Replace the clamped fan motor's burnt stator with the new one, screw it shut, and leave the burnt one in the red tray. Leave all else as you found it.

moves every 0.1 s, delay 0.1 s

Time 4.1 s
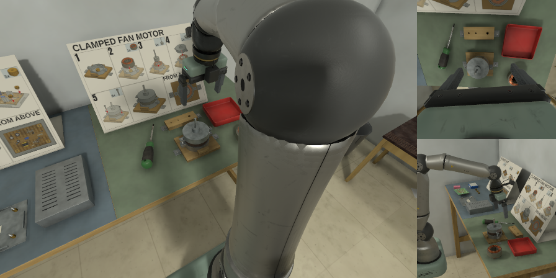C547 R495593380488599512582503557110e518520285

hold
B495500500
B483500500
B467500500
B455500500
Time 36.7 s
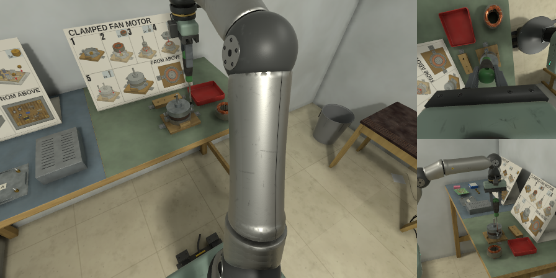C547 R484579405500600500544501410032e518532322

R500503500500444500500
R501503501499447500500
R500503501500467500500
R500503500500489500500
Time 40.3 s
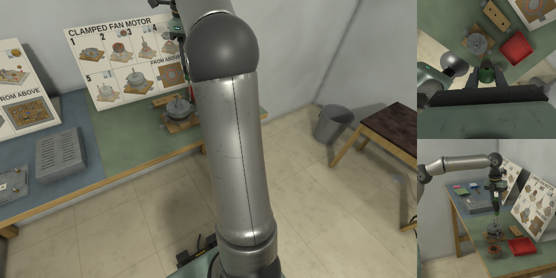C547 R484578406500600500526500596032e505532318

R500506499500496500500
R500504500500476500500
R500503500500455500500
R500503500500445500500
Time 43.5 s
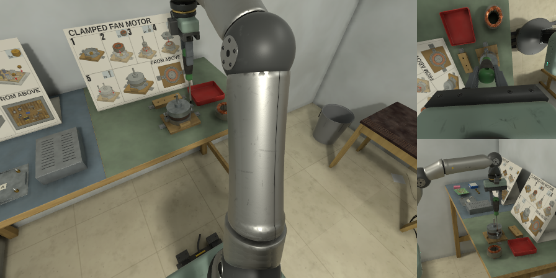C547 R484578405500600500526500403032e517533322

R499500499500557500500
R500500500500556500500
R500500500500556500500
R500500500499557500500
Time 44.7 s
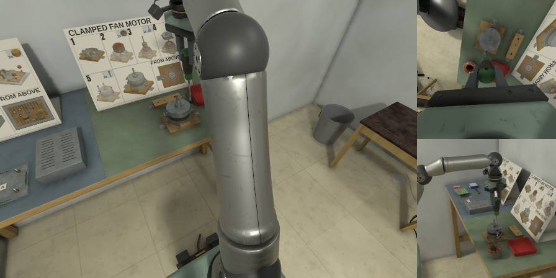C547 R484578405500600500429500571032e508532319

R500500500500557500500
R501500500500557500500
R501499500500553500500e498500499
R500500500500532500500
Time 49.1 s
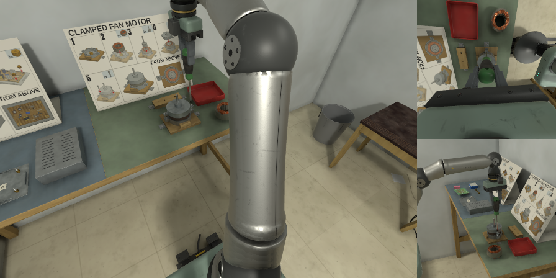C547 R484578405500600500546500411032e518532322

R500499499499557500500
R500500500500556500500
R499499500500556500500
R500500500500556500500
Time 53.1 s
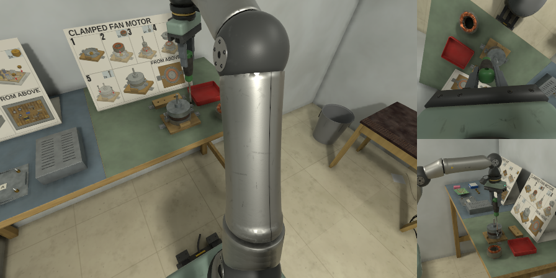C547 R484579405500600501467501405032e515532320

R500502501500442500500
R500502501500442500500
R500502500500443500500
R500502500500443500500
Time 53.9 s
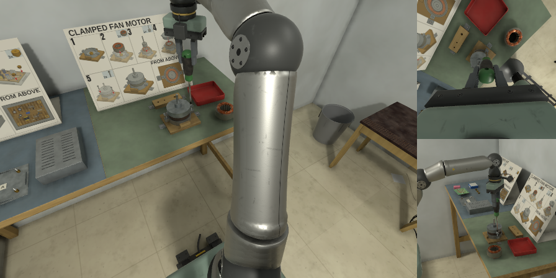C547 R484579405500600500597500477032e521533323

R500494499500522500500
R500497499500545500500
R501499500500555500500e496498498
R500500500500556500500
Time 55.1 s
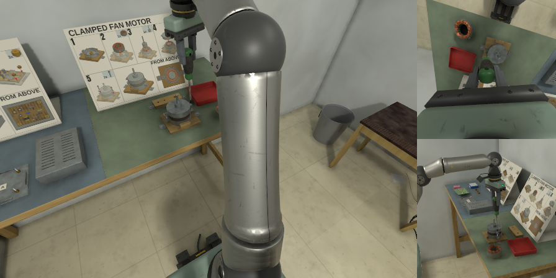C547 R484578405500600501426500433032e514532320

R500500500499556500500
R500500500500556500500
R499499500500557500500
R500500500500556500500
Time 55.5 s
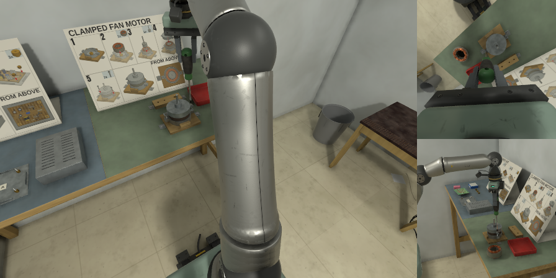C547 R484578405500600500401500513032e510532320

R500500500500556500500
R500499500500557500500
R500500501500557500500
R500500501500557500500
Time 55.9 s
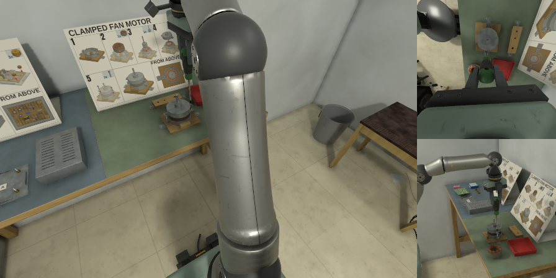C547 R484578405500600500447500585032e507532319

R500500500500556501500
R501500500500552500500e498500499
R501499500500532500500
R500500501500511500500
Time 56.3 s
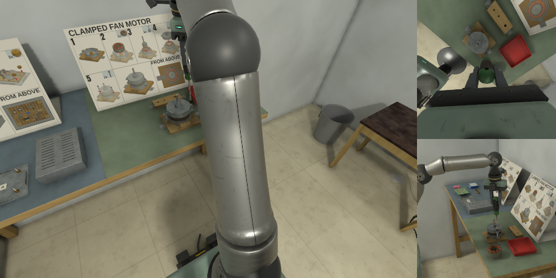C547 R484578405500600500523500597032e505532318

hold
hold
R500504499500500500500
R500508499500496500500
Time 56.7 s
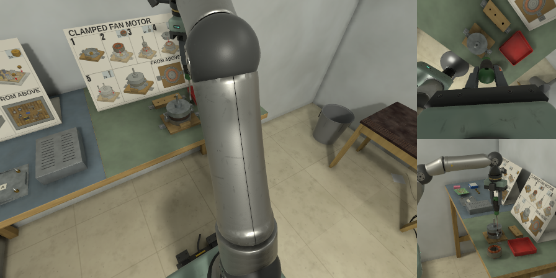C547 R484578406500600500527500596032e505532318

R500505500500476500500
R500502500500455500500
R500502500500445500500
R500502500500442500500
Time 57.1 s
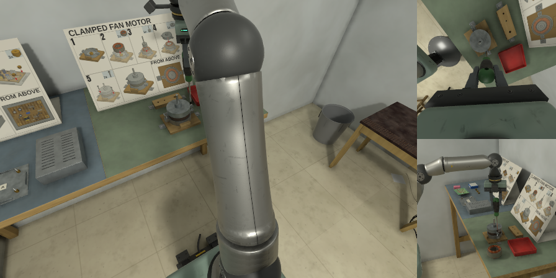C547 R484579405500600500481500598032e506532318

R500502500500442500500
R500502500500443500500
R500502500500443500500
R500502500500443500500
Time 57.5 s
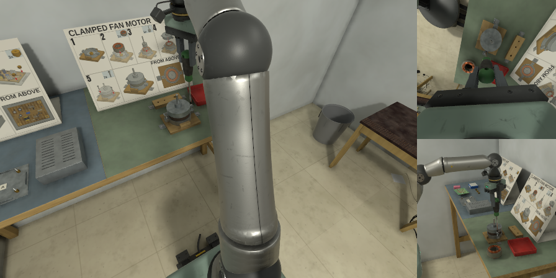C547 R484579405500600500413500548032e509531319

R500502500500442500500
R500502500500442500500
R500502500500443500500
R500502500500443500500
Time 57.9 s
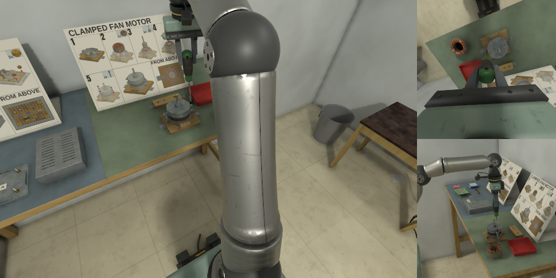C547 R484579405500600500407500464032e511531319

R500502500500443500500
R500502500499443500500
R500502500499442500500e510502505
R500502500500442500500
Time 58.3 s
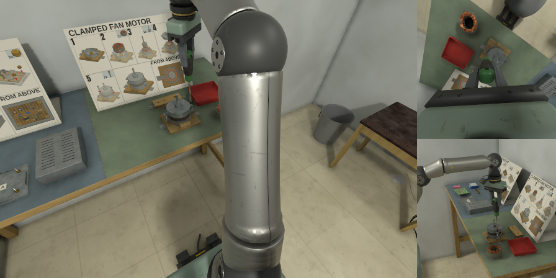C547 R484579405500600500468501405032e514532320

R501502500500443500500
R500502500499443500500
R500502501499443500500
R500502500500443500500
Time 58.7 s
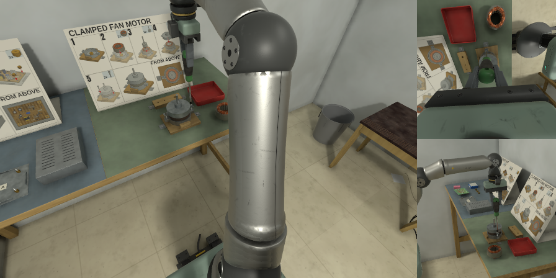C547 R484579405500600500552500414032e518532322

R500502500500443500500
R500501500500446500500
R501498501499466500500
R501494500499492500500
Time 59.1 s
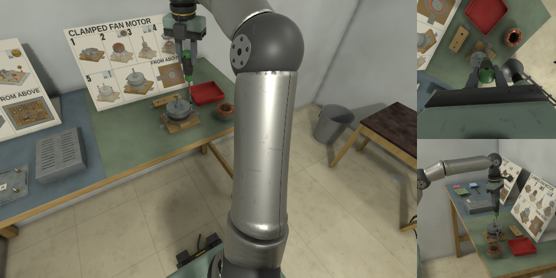C547 R484579405500600500597500477032e521533323

R500494499500522500500
R499497499500546500500
R500499500500555500500
R500500500500556500500
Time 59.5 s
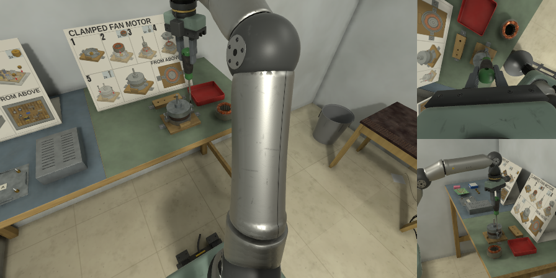C547 R484578405500600500579500439032e519533323

R500500499500556500500
R500500500500557500500
R500499500500557500500
R500500500500556500500
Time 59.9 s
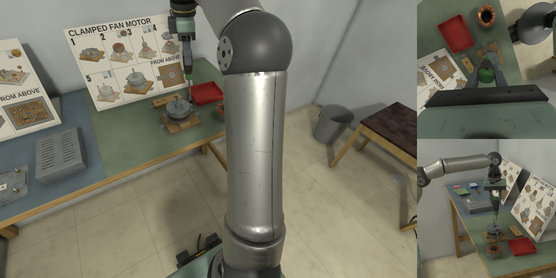C547 R484578405500600500504500400032e516532321

R500500500500556500500e496501499
R500500500499557500500
R499500500499556500500
R499500500500556500500
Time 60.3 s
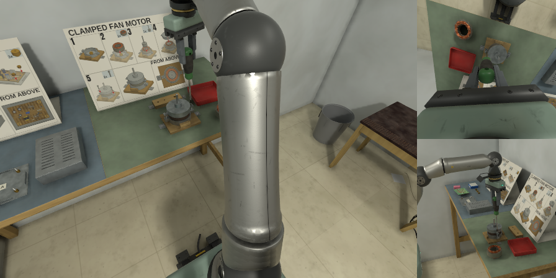C547 R484577405500600500426500433032e514532321

R500500500500557500500
R500500500500557500500
R500500500500556500500
R500499500500556500500
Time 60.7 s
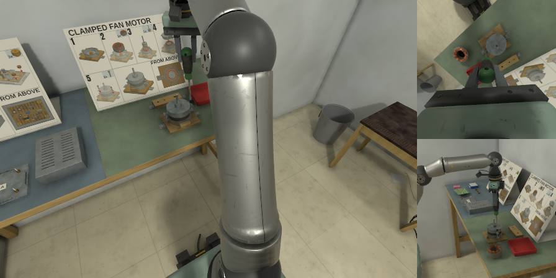C547 R484577405500600500401500513032e510532320

R500499501500557500500
R499500501500556500500
R500500500500557500500
R500500500500557500500
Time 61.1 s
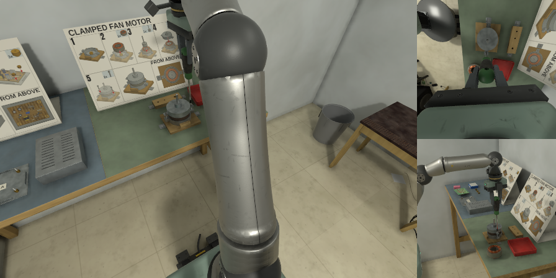C547 R484577405500600500446500584032e507532319

R500500500500557500500
R500500500500553500500
R500500500500532500500
hold
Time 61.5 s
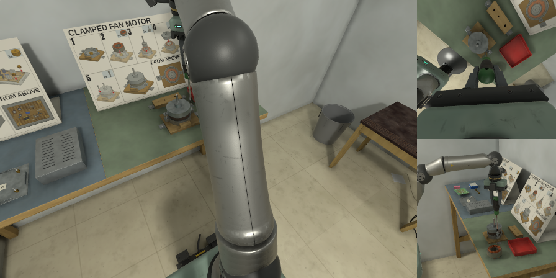C547 R484577405500600500523500597032e504532318

R500500500500501500500
hold
R501500500
R501504501
R500507501500497500500
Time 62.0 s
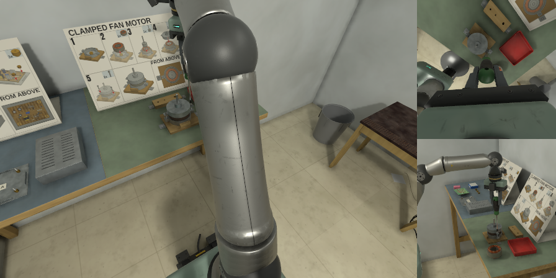C547 R484578405500600500526500596032e504532318

R500505500501476500500
R500502499501454500500
R500502500500445500500
R500502500500444499500e510499503
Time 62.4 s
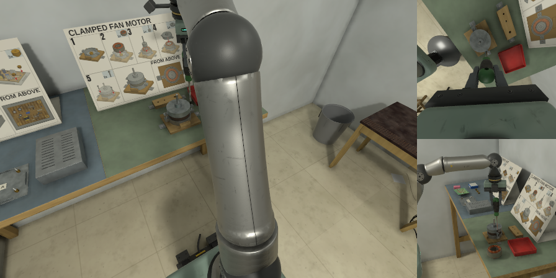C547 R484579405500600500480500598032e505532318

R500502500500444500500
R500502500500443500500
R500502500500442499500
R500502500500443500500
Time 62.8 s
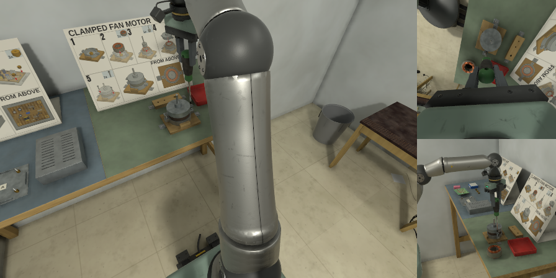C547 R484579405500600500412500548032e509531319

R501502500500444500500
R500502500500443499500
R500502500500442499500
R501502500500443500500
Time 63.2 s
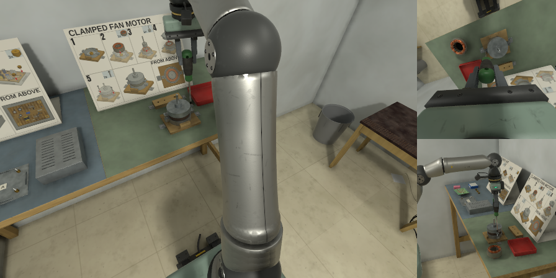C547 R484579405500600501407500464032e512531320

R501502500500443500500
R500502500500443499500
R500502501500443499500
R501502501500444500500
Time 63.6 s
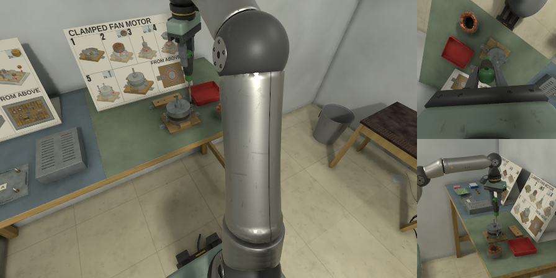C547 R484579405500600501468501405032e515532320

R501502501500443500500
R500502500500443499500
R500502500500443499500
R501502501500443500500
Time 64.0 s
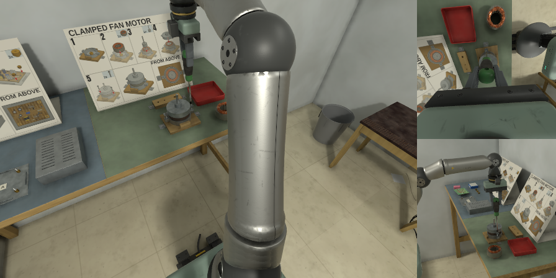C547 R484579405500600501552500414032e517532322

R501502501500443500500e511503506
R500502501500447500500
R500502500500467500500
R500502500
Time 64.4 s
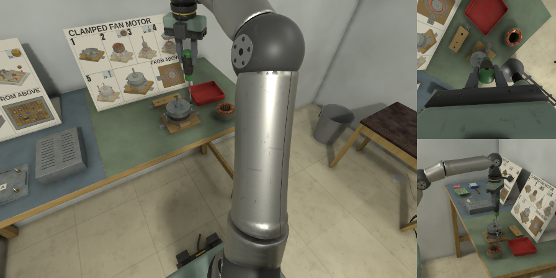C547 R484579405500600500597500477032e521534324

hold
hold
R500498500
R500494500500504500500
R500494500500524500500
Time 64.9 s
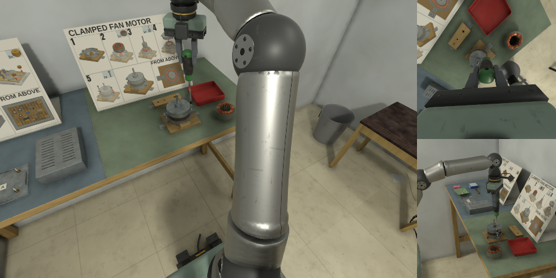C547 R484579405500600500598500481032e522534324

R500497500500546500500
R500499499500555500500
R500500499500556500500
R500500500500556500500
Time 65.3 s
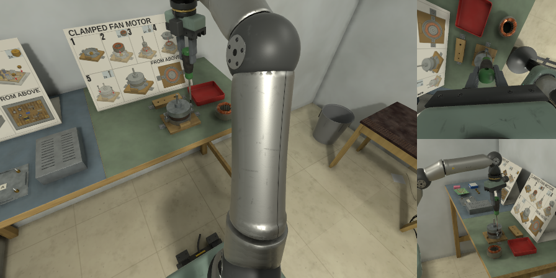C547 R484577405500600501571501430032e519533322

R500500500500556500500
R500499500500556500500
R500500500500557500500
R499500500500557501500
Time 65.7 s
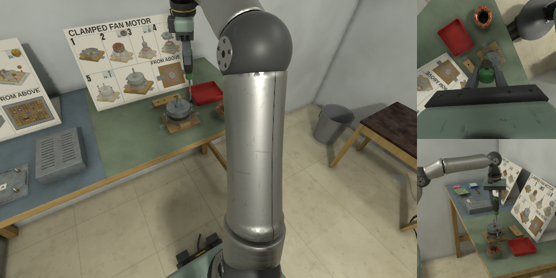C547 R484577405500600501493501400032e516532321

R499500500500556501500
R500500500499556500500
R500500500499556500500
R500500500500557500500
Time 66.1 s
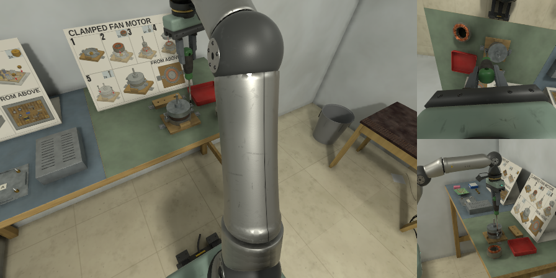C547 R484577405500600500419500441032e512532320

R500499500500557500500
R499499500500556500500
R500500500500556500500
R500500500500556501500
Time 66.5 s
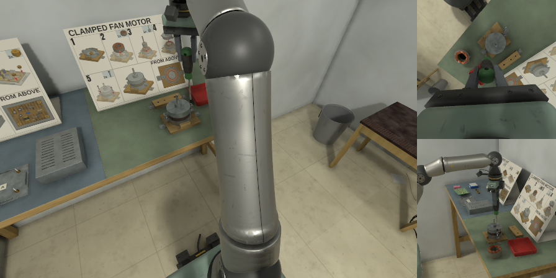C547 R484577405500600500403500524032e509532319

R500500501500557500500e498500499
R500500501500557500500
R500500500500557500500
R500500500500556500500
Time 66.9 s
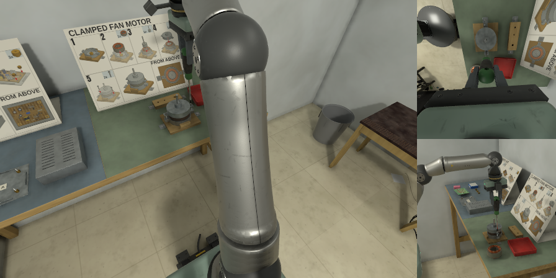C547 R484578405500600500456500590032e507532319

R500500500500552500500
R500500500500532500500
R500499500501511500500
hold
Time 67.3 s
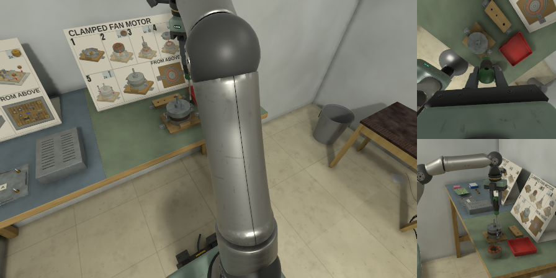C547 R484577405500600500525500597032e505532318

R500500500500500500500
R500501500
R500504499
R500507499500496500500
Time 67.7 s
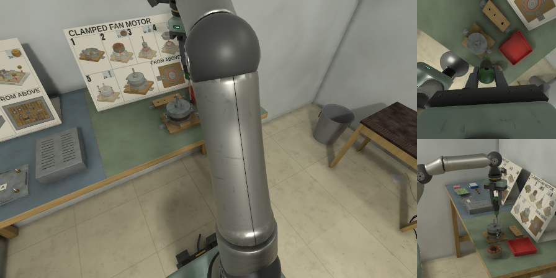C547 R484578405500600501527499596032e505532318

R499505500500475500500
R500502501499456500500
R500502501499461500500
R500502500500473500500
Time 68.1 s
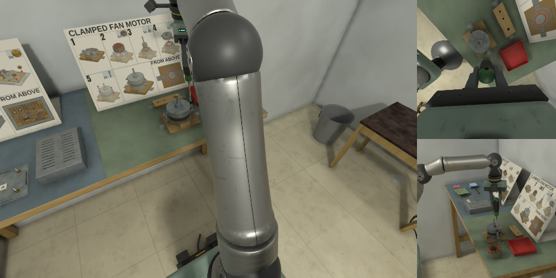C547 R484579405500600500492500600032e506532318

R500502500500479500500
R500502500500480500500
R500502500500480500500
R500502500500481500500
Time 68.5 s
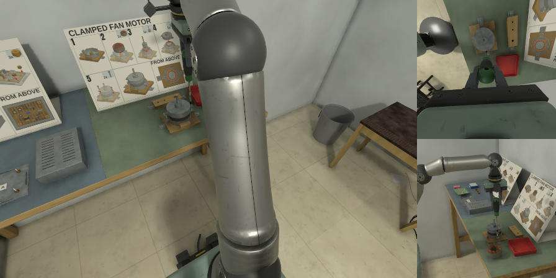C547 R484579405500600500457500590032e507532319

R500502500499481500500
R500502500500480500500
R500502500500480500500
R500502500499481500500
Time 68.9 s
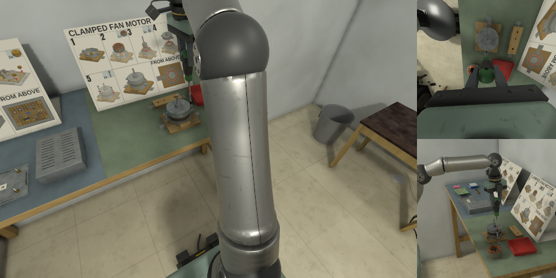C547 R484579405500600500433500574032e508531319

R500503500499481500500
R500503500500481500500
R500503500500480500500
R500503500499480500500
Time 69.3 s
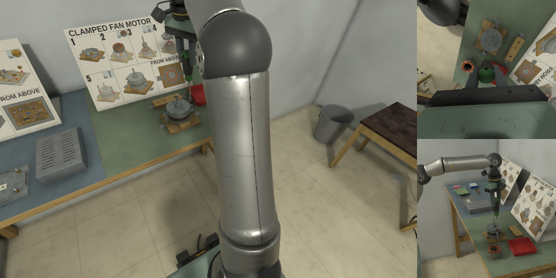C547 R484579405500600500414500552032e509531319

R500503500499481500500
R500503500500481500500
R499503500500480500500
R500503500499478500500
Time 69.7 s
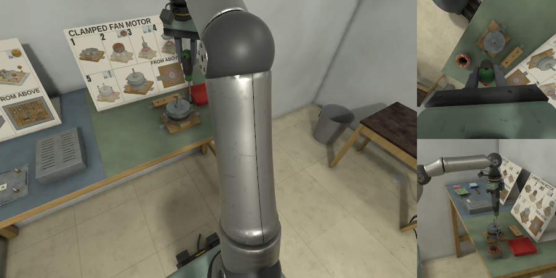C547 R484579405500600500403500524032e510531319

R500503500499464500500
R500503499500450500500
R500503500500443500500
R500503500499442500500
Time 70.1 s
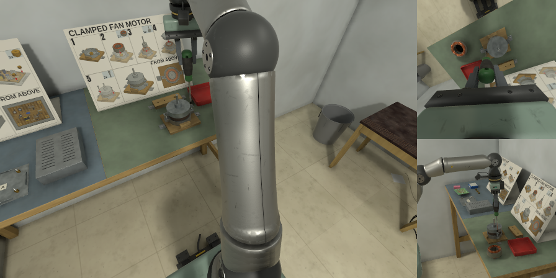C547 R484579405500600501404500471032e511531319

R501503500499442500500
R501503500499444500500e510502504
R500503500499458500500
R500503500499473500500
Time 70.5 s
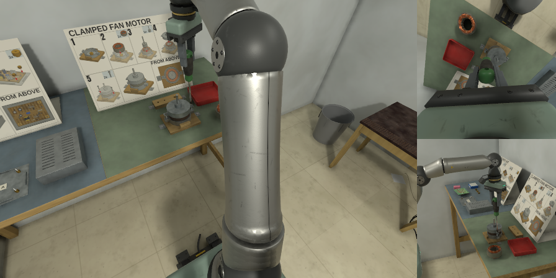C547 R484579405500600500461500408032e515532321

R500503500500479500500
R500503500499480500500
R500503500499481500500
R500503500500478500500
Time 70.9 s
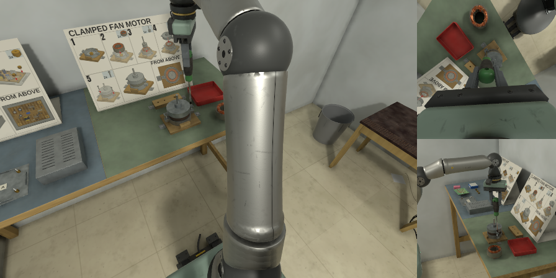C547 R484579405500600500496500400032e516532321

R501503500500464500500
R500503501499452500500
R501503501499460500500
R500503500500473500500
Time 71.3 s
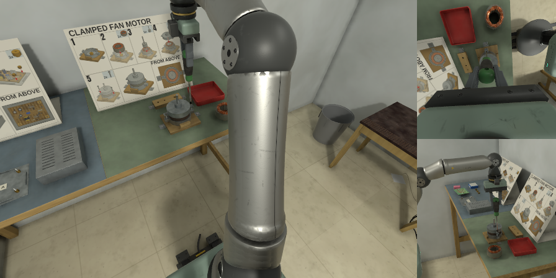C547 R484579405500600500547500412032e518533322

R500503500500479500500
R500503500500481500500
R500503500500481500500
R500503500499478500500
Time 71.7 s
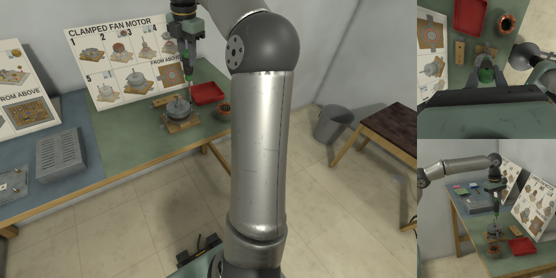C547 R484579405500600500575500434032e519533323

R500503501499464500500
R500503501500449500500
R500503500500443500500
R500503501500446500500e511505507
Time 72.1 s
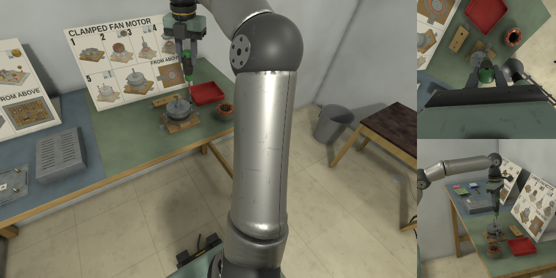C547 R484579405500600500598500482032e521534324

R500503501500466500500
hold
R500503500500498500500
hold
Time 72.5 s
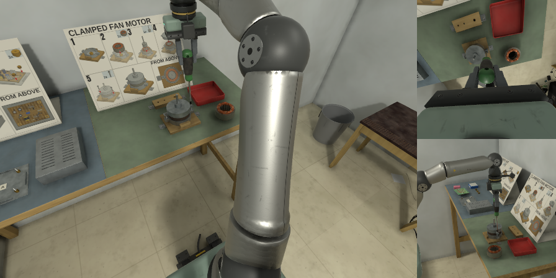C547 R484579405500600500595500533032e524535326

R500502500
R500498500
R500494500500501500500
R500492500500509500500
